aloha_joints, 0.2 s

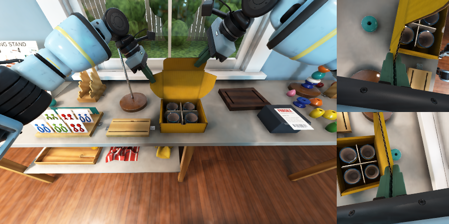R joints 132 32 -73 83 94 -77 -44, 645 -108 255, 36 45 -82, 92 0 40, 2. L joints 127 18 -73 56 104 -87 -49, 660 68 177, 1 -48 -88, -100 -1 -1, 2. Torso joints 301. Base. Head 0 46. Camera 227 0 423, 70 0 -72, 0 -100 0
[2.210, 0.307, -1.279, 0.980, 1.817, -1.526, -0.860, 0.02, 2.304, 0.567, -1.267, 1.441, 1.645, -1.351, -0.764, 0.02, 0.301, 0.000, 0.000, 0.000, 0.001, 0.798]

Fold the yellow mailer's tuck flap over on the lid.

[2.222, 0.306, -1.298, 0.969, 1.839, -1.524, -0.863, 0.00, 2.257, 0.700, -1.295, 1.743, 1.382, -1.137, -0.647, 0.00, 0.299, 0.000, 0.000, 0.000, 0.000, 0.799]
